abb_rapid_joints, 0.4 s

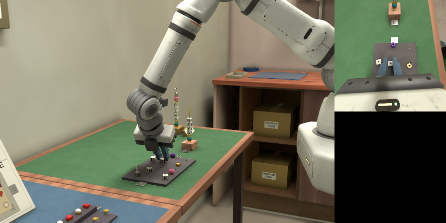R joints -11 49 102 -42 52 -35, 564 -26 31, -11 -56 -82, -98 20 0, 14. Torso joints 572. Base. Camera 358 1130 430, 16 -96 -22, -99 -16 -2
MoveAbsJ [-10.5,48.5,102.3,-41.9,52.3,-34.7], vmax, fine, tool0;
g_MoveTo 13.7;
Set_torso [572.5];
Set_base [0.0,0.0,0.0];

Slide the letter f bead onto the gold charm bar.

MoveAbsJ [-10.5,46.8,102.7,-41.4,53.1,-35.8], vmax, fine, tool0;
g_MoveTo 11.6;
Set_base [-0.1,0.0,0.0];
